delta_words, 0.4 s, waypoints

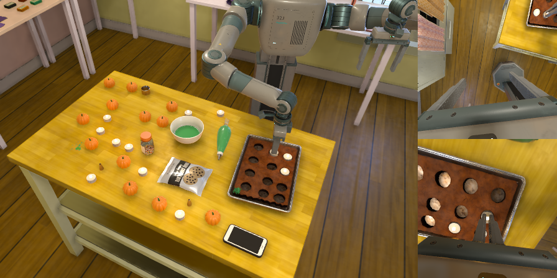R 303 1037 981, 0 100 0, 20 0 98, 8. L 712 752 1194, 0 100 0, -100 0 7, 128. Base. Camera 1075, 1 71 71, 100 -2 0

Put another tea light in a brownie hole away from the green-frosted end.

R down 4 tipaway 0 open 15 L right 0 B500500500
